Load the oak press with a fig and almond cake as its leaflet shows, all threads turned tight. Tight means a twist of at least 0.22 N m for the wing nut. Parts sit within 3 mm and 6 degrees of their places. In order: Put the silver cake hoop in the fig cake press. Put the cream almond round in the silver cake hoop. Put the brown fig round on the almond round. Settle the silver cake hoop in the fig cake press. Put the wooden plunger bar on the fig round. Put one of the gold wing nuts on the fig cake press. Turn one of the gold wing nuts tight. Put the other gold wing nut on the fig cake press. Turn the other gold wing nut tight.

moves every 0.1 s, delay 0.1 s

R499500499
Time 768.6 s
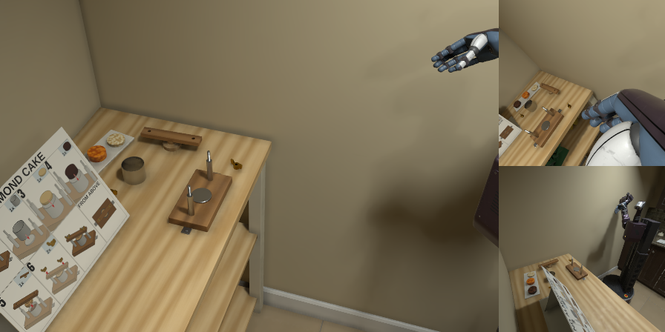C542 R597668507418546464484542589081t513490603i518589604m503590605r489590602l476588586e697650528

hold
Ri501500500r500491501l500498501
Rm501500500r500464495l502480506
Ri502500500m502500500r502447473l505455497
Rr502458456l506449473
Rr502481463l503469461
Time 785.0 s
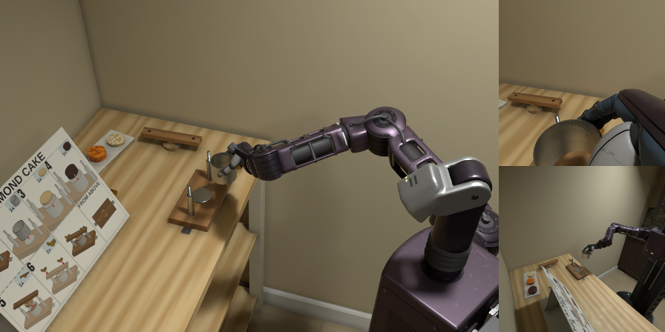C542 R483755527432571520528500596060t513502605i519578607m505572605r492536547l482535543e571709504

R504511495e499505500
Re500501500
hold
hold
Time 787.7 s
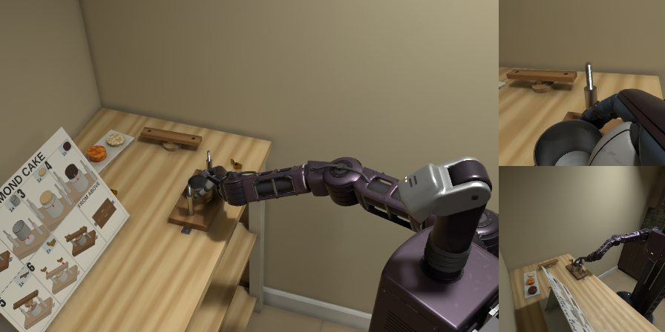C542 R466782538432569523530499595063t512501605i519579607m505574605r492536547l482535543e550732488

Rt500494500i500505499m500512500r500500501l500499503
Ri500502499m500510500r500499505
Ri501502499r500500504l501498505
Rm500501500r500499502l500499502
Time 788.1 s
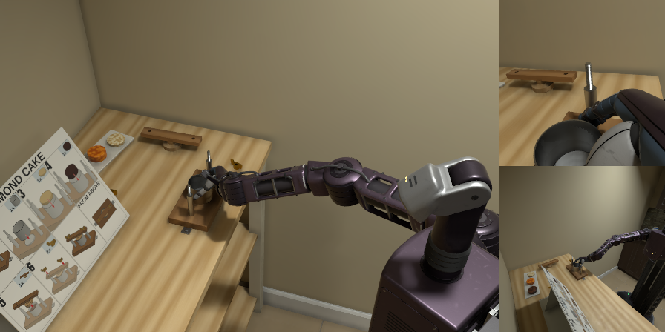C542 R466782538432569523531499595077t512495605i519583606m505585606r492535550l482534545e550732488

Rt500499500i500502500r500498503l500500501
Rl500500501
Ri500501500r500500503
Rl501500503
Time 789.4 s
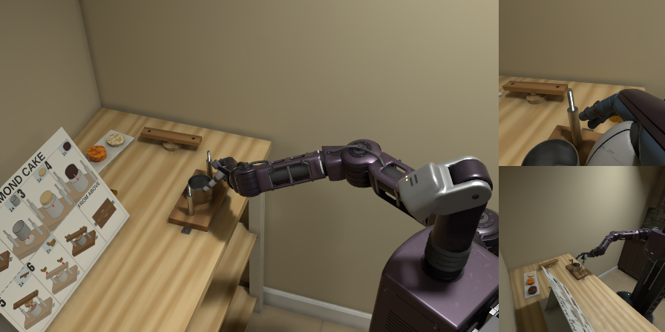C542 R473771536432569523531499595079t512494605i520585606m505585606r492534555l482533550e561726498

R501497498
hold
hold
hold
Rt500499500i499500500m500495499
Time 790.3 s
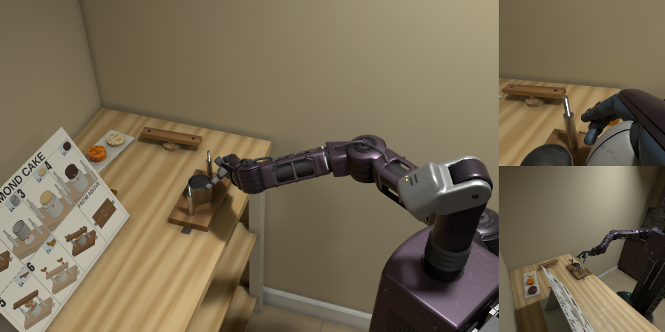C542 R474769536432569523531499595064t512491604i516586605m505550591r492534555l482533550e563725499

Ri498502499m500494481
Rm501498492
Rm501499496
hold
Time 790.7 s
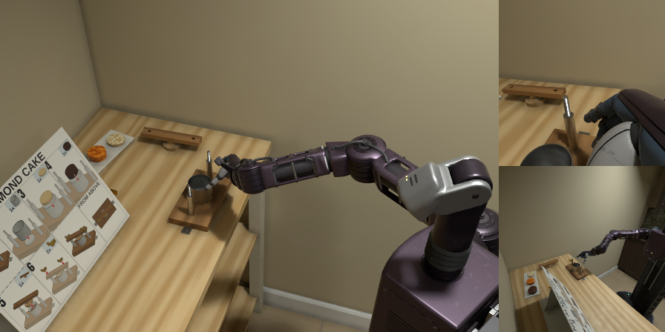C542 R474769536432569523531499595060t512490603i513587605m505537564r492534555l482533550e563725499

hold
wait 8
R511497495t500508501i499495501
R523494490500501499500
R540490484i499495500
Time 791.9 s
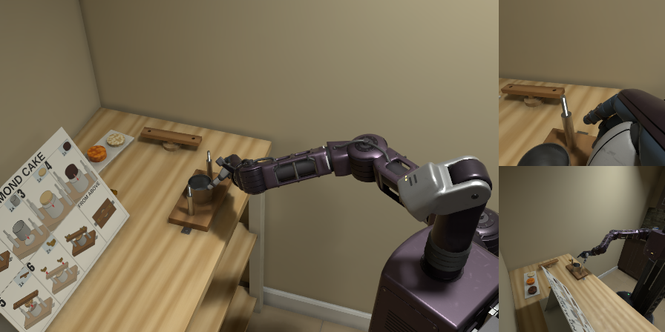C542 R477769535432569523531499595053t512494604i513583606m505536563r492534555l482533550e564725500

R552487480500502499500t500505501i500499500m500500499e546488520
R562485478500502499500t500501500i500502498e551484519
R566483479499502499500t500505501i500503500
R567480484499502498500t500510501i500496501m500500498r500500498l500500498
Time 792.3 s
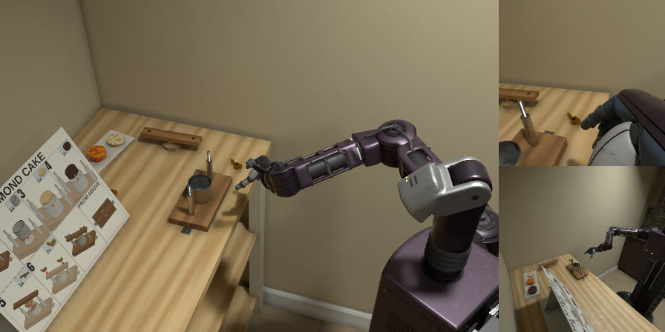C542 R497764528433570525533498594046t513499605i512579606m505536562r492534555l482533550e580720507

R567478491499503498500t500501500i500502500m500500501r499500500l500499500e549446504
R564476503499504498500t500495499i500501499m500500501r500500501e552451499
R557476512498504498500i500503498l500500501e556472496
R544479518498503498500
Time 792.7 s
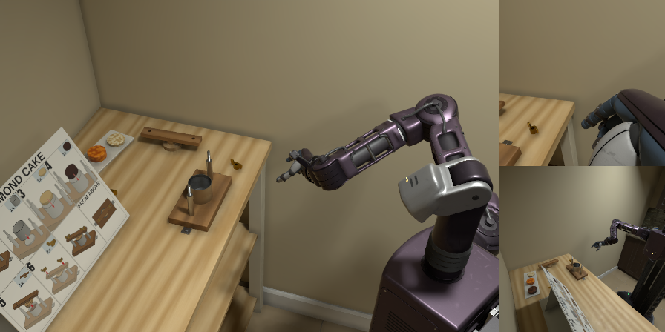C542 R522755527435571527537499593045t512501605i512579606m505536562r492534555l482532550e600705510

R531482518499502498500
R515490511
R505495504
hold
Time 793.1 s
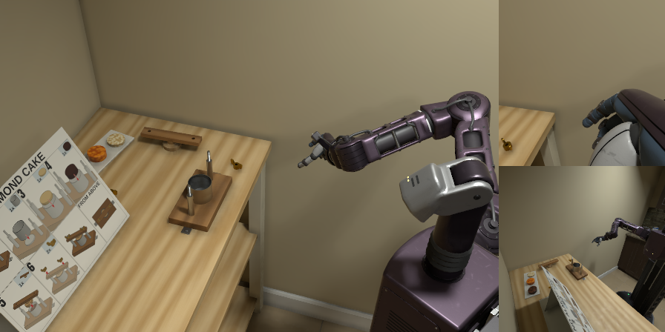C542 R533750533437573527539499592048t513498604i512581605m505536562r492534556l482533550e615702508

hold
hold
B502499503
B506496510
B513492522
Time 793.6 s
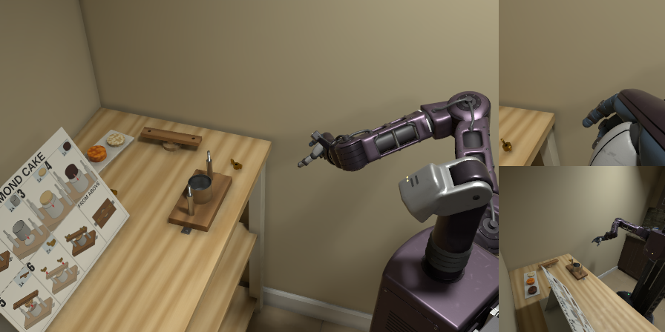C542 R533750533437573527538499592048t513498604i512581605m505536562r492534556l482533550e615702508

B521487534
B528483546
B534480556
R498501500 B540477566
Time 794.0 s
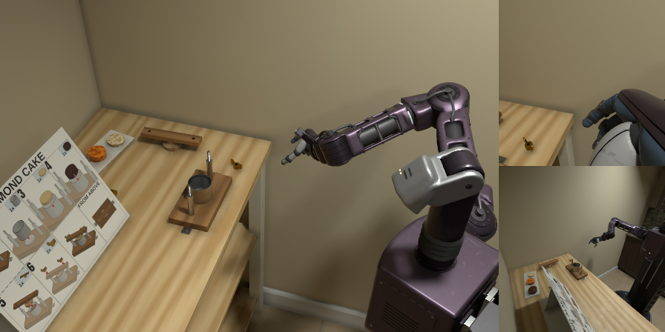C542 R520749537435573522530499595048t513498604i512581605m505536562r492534556l482533550e604702519

B544475573
B548474578
B550473580
B551472583
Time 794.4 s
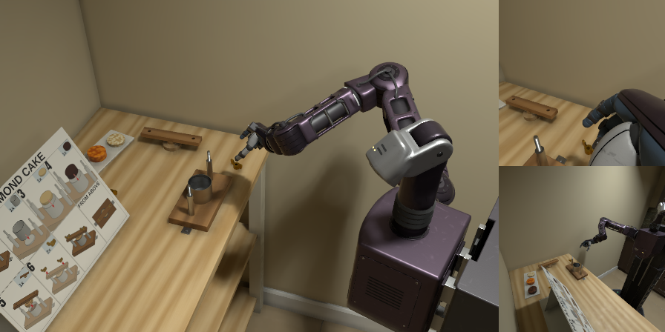C542 R487750541432573508511499599048t513498604i512581605m505536562r492534556l482533550e573702540

B550472583
B549473581
B548474578
B545475573
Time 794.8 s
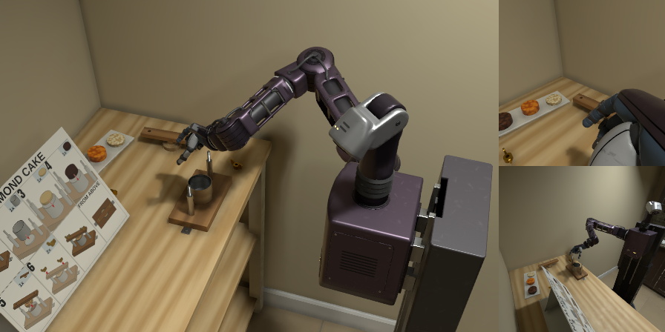C542 R449750537432573492487499599048t513498604i512581605m505536562r492534556l482533550e532702556

B540477566
B534480556
B527484546
B521488535
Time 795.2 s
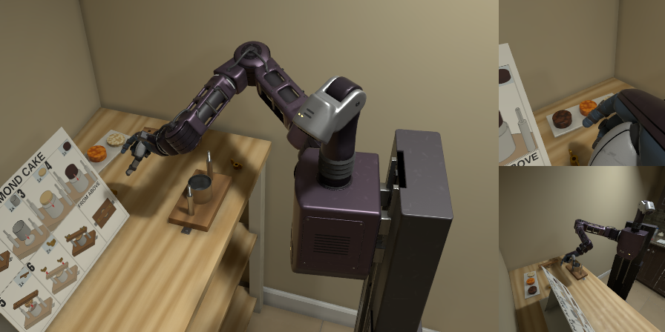C542 R418750527435573479469499595048t513498604i512581605m505536562r492534556l482533550e497702562

B514492523
B507496511
hold
hold
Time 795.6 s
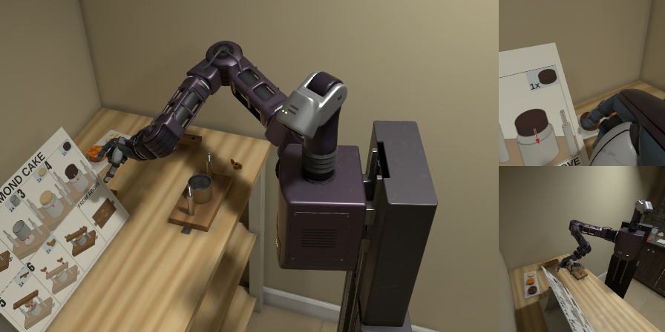C542 R407750521437573474462499592048t513498604i512581605m505536562r492534556l482533550e483702562

hold
hold
hold
hold
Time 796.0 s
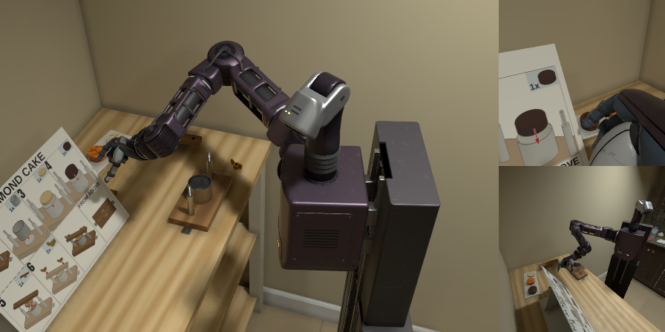C542 R408750521436573474462499592048t513498604i512581605m505536562r492534556l482533550e484702562

hold
R501502508
R502505520500501499500
R502509535500502499500
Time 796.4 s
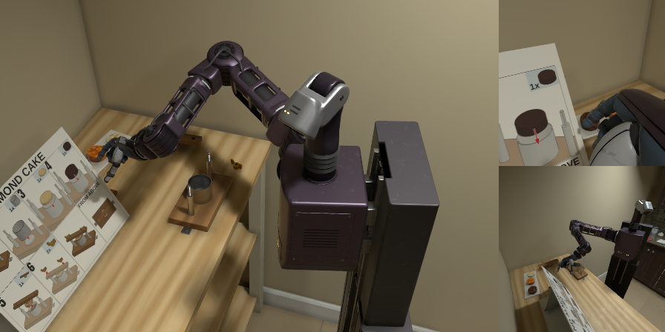C542 R408750522437573474462499592048t513498604i512581605m505536562r492534556l482533550e484702562

R503511546500503499500
R503514555501504498500e530511517
R504515559501504498500e533515517
R504516562501504498500
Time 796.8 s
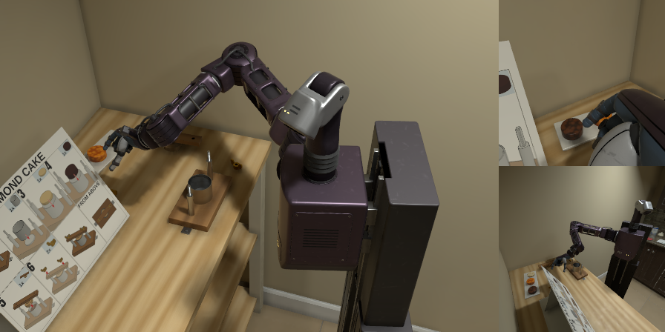C542 R408755539437574477465500594048t513498604i512581605m505536562r492534556l482533550e494707569

R504516563501504498500
R503515563501504498500
R503515561501504498500
R503516561500504498500
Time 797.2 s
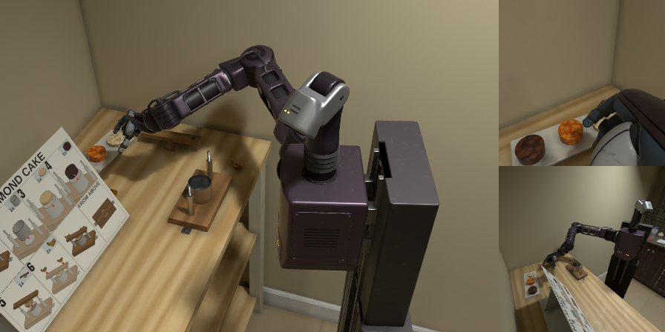C542 R409761563438576480470500595048t513498604i512581605m505536562r492534556l482533550e504712573

R503517561501504498500
R502518559501504499500e499503499
R499521554501504499500e491504498
R493526542501503499500e480506494
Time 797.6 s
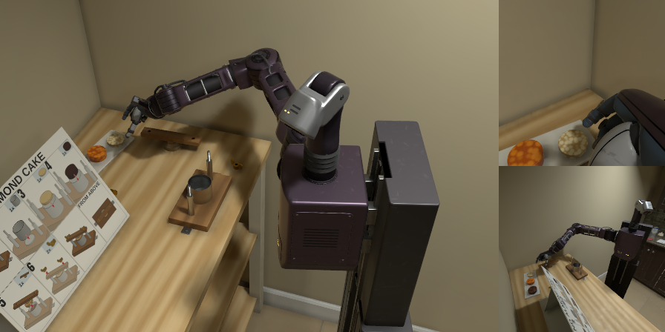C542 R410768588439578484474500597048t513498604i512581605m505536562r492534556l482533550e507715574

R489531529e473511491
R487528513500501499500e475511490
R489522503e478512492
R494512497500501500500e487506495
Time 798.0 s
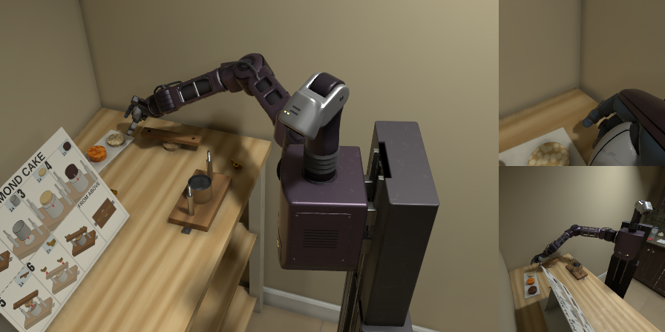C542 R407779601440579486477500597048t513498604i512581605m505536562r492534556l482533550e499718572

R498505497e495502497
R500500498
hold
hold
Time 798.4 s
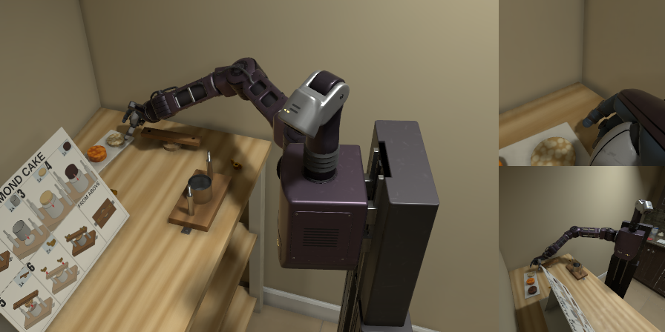C542 R405782601440579486478500597048t513498604i512581605m505536562r492534556l482533550e496719570

R493505501
R487512503501500500500
R483519503
R484520502
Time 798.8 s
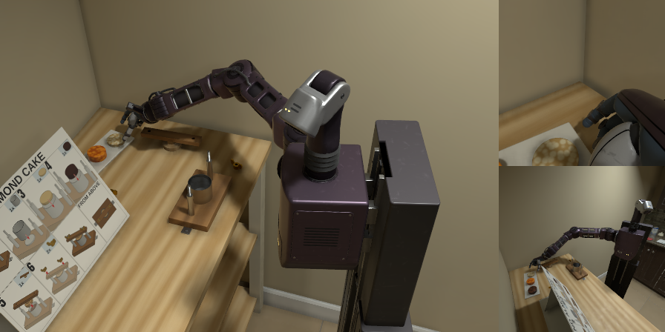C542 R402784601440579486478500597048t513498604i512581605m505536562r492534556l482533550e493721568

R487518500
R491515498
R495509497
hold
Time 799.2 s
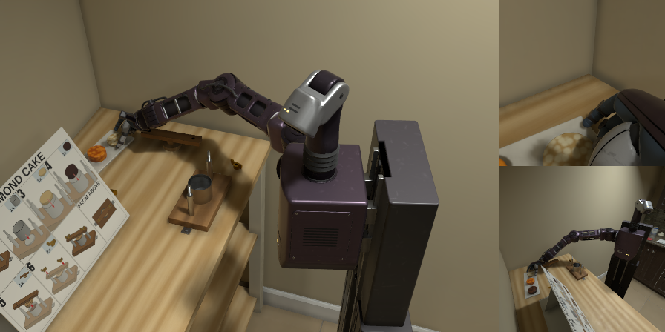C542 R397792602440579486477500597048t513498604i512581605m505536562r492534556l482533550e484726563

hold
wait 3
R502499499
hold
hold
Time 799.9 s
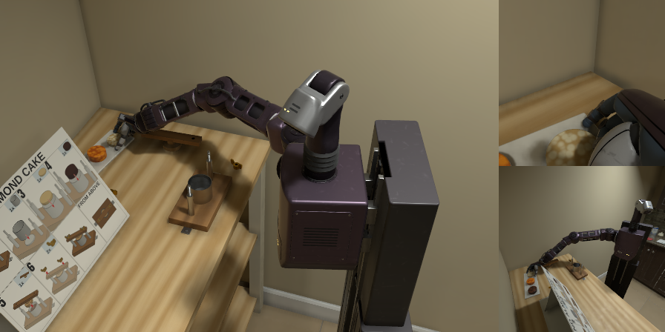C542 R396793602440579487478500597048t513498604i512581605m505536562r492534556l482533550e483728562

hold
Rt500506500i500493500
hold
Rt500505500i500494500
Rt500505500i500494500
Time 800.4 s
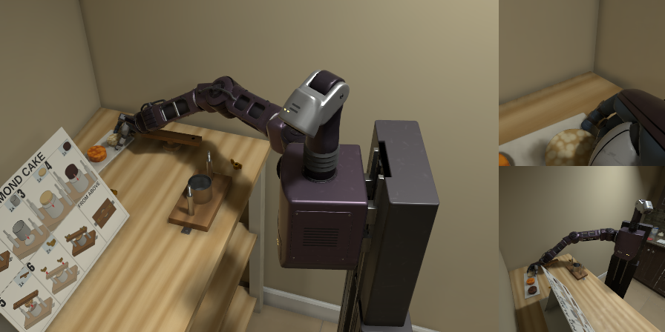C542 R396793602440579487478500597041t513502604i513575605m505536562r492534556l482533550e483728562

Rt500505500i500494500
Ri500494500
Rt500501500i500498500
Rt501505500i501494500m500500499r500500499l500500499
Rt501508500i501492500m500500497r500500497l500500498
Rt500509500i500491500
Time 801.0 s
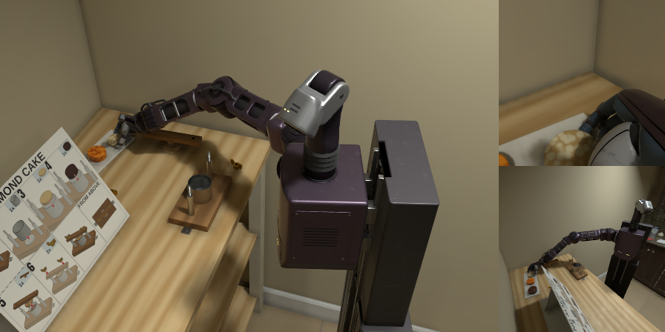C542 R396793602440579487478500597034t513506604i513569605m505536562r492534555l482533550e483727562

Ri500492500m500500497l501500498
Rm500500497r500500498l501500498
Rr500500498
Ri501492499m500500497r500500498l500500498
R501493498
R502483498m500500498r499500498l500500498
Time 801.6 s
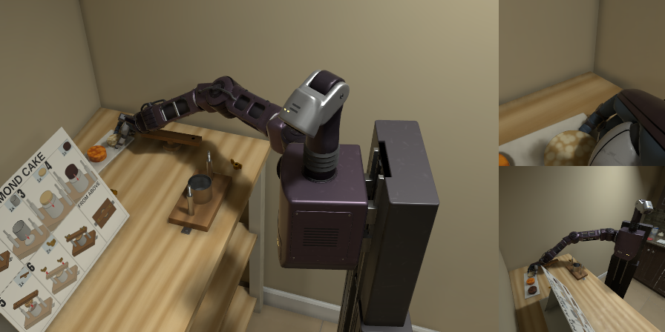C542 R396793602440579487478500597033t512507605i513568605m505536556r492534551l483533546e483727562

R504472492500499500500
R509464482500498500500
R516465467500496500500e533474520
R523471452500493500500
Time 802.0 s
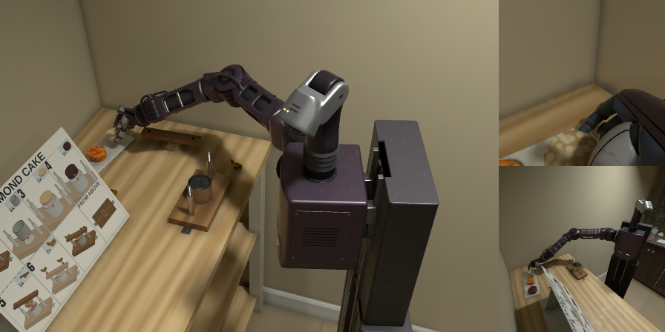C542 R398783598440579486476500597033t512507605i513568605m505536555r491534549l482533544e489722566

R527477442500492500500
R528480438499491500500m500501499r500501499l500501500
R527481438499491500500
R525481437499491500500
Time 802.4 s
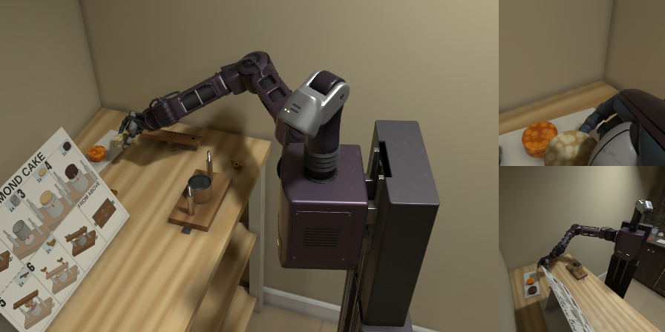C542 R408774576442579480467500594034t512507605i513568605m505537554r491534549l482534544e503716573

R521480436500491500500
R516479435500490500500
R511478435500489500500
R506477435499489499500
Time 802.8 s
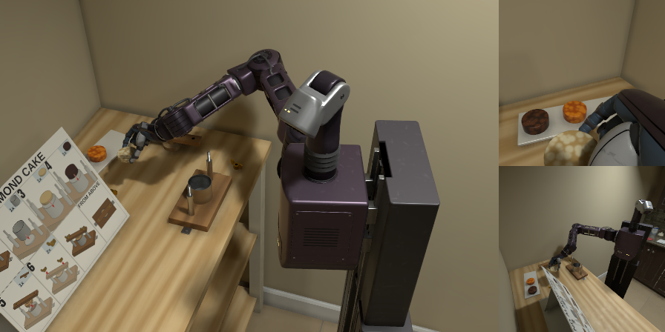C542 R416766552444579473456499590034t512507605i513568605m505537554r492534548l482534544e508715575

R500476435499489499500e475485491
R495475435499489499500e467481488
R491474437500488500500e464480484
R488476440500489500500e464483483
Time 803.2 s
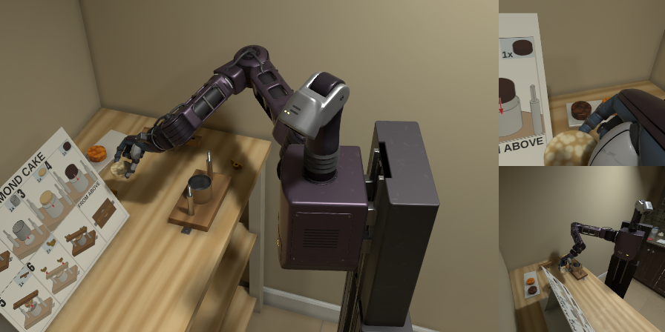C542 R416756527449579465443500582034t512507605i513568605m505537554r492534548l482534544e500711572

R487479449500490500500e467485481
R489483460500492500500e474487483
R493488474500495500500
hold
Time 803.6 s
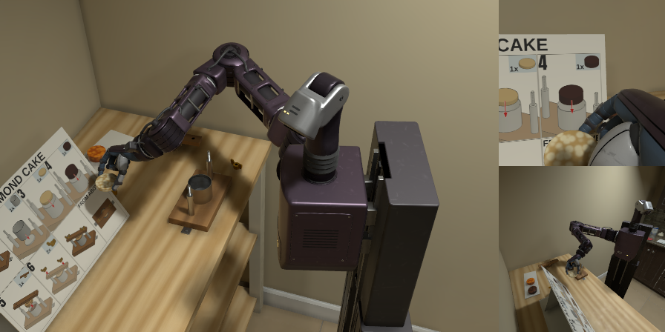C542 R412749509454579459433500575034t512507605i513568605m505537554r492534548l482534544e487705564

R500498496
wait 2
Rt501509500r500501500l500501499
hold
R500500499
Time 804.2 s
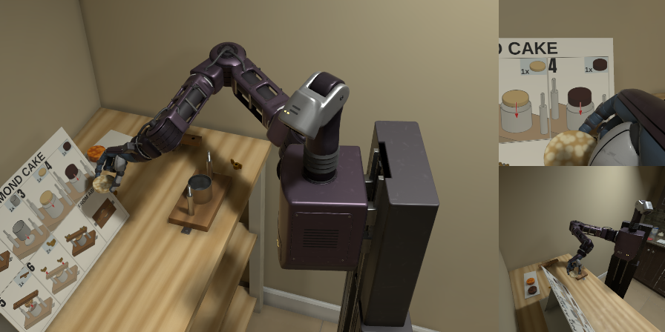C542 R411748507454579459433500574034t512507605i513568605m505537554r492535548l482534544e485703563

hold
R500500499
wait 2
B498501497
B493503487
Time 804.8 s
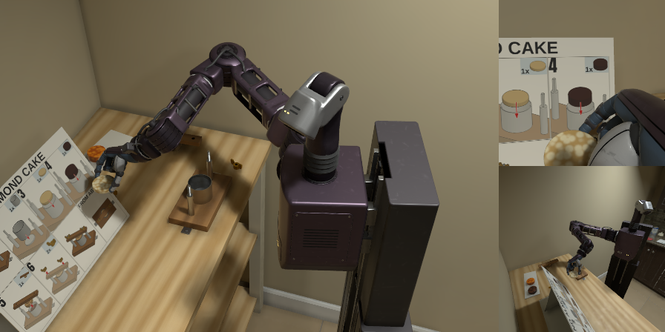C542 R411748507454579459433500574034t513507605i513568605m505537554r492535548l482535543e484704563

B485507472
B478511457
B471515444
B466518434
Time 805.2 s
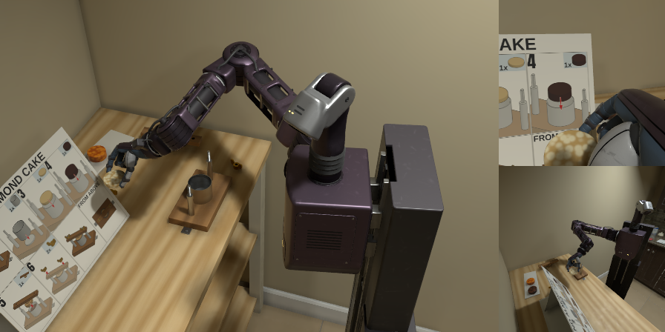C542 R419748514452579462438500578034t513507605i513568605m505537554r492535548l482535543e497703564

B462520426
B461520423
B461521422
B463520426
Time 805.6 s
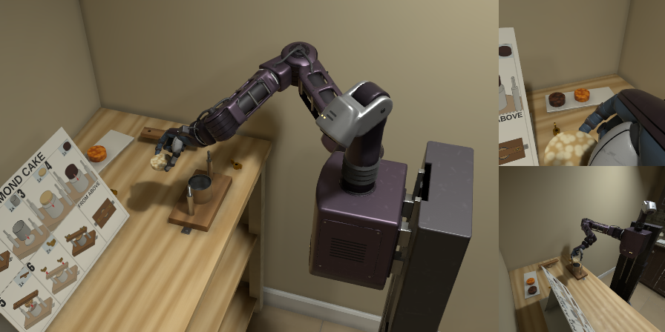C542 R448748528445579472455500589034t513507605i513568605m505537554r492535548l482535543e533703562

B465519431
B470515441
B475513451
B482509465
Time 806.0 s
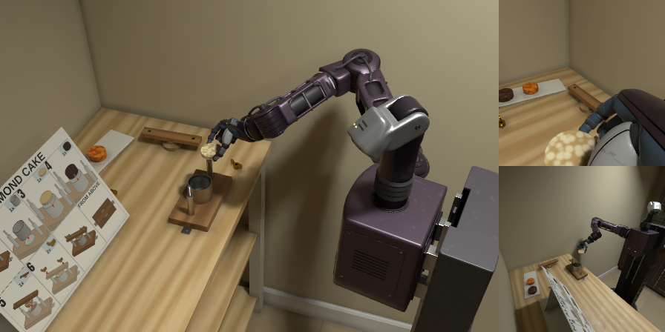C542 R477748536441579484473500596034t513507605i513568605m505537554r492535548l482535543e567704553

B490505481
hold
hold
hold
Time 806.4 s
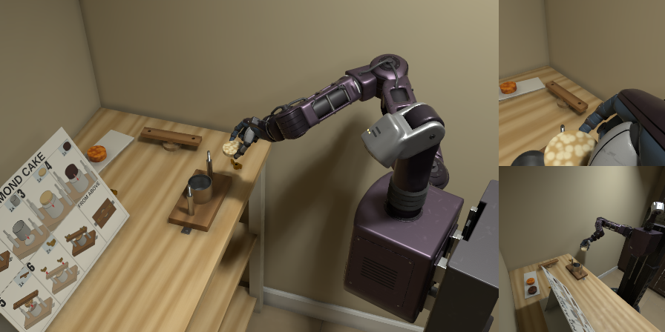C542 R488748538440579488480500598034t513507605i513568605m505537554r492535548l482535543e579704549

hold
hold
R502509498
R502519498
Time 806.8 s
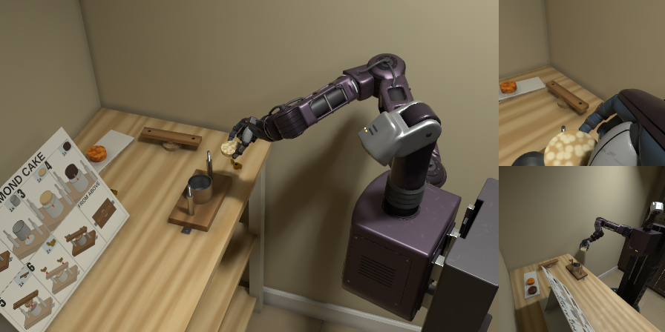C542 R487748538440579488480500598034t513507605i513568605m505537554r492535548l482535543e578704549

R503526499
R503522498
R502514498
hold
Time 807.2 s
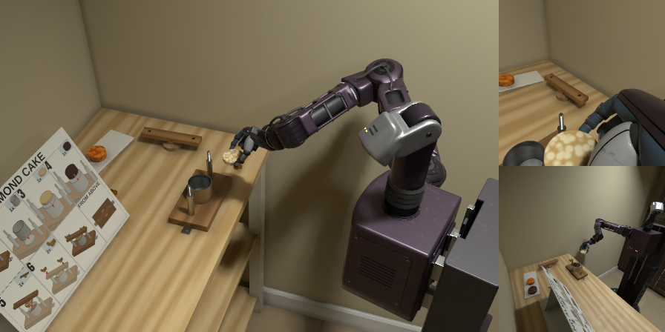C542 R488756538440579488480500598034t513507605i513568605m505537554r492535548l482535543e578708550

hold
hold
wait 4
R491503499
R482508500
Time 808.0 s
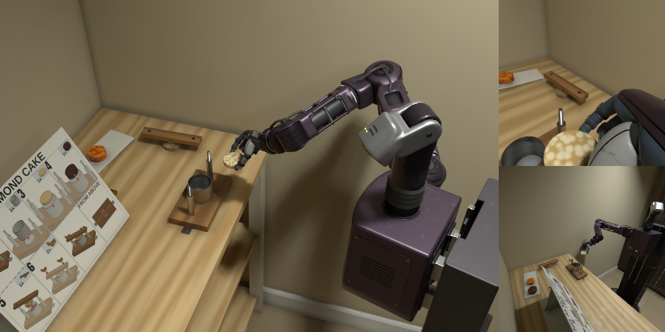C542 R488758538440579488480500598034t513507605i513568605m505537554r492535548l482535543e578709550

R473514500e473503497
R468517500e467504495
R465518500
R466518500
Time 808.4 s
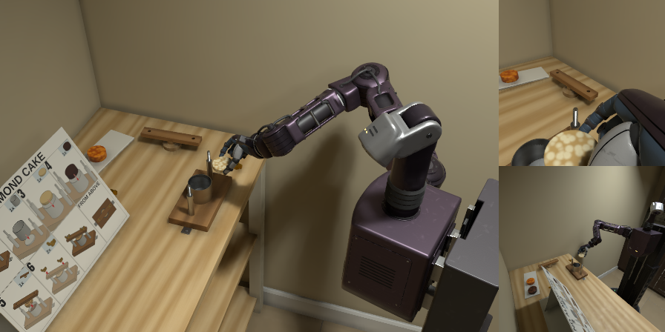C542 R479762538440579488480500598034t513507605i513568605m505537554r492535548l482535543e568710548

R469520500
R475519500
R484518500
R493516499
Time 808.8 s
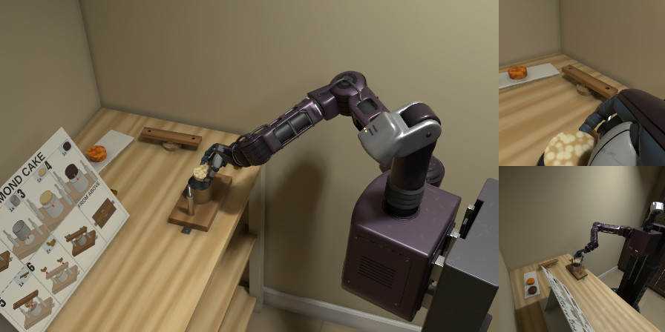C542 R467770539440579488480500598034t513507605i513568605m505537554r492535548l482535543e557714546

R498514499e495507498
R501511499t501506500i500494500e498505499
R500506499t500502500i500498500e500502500
Rt500499500i500501500e500501500
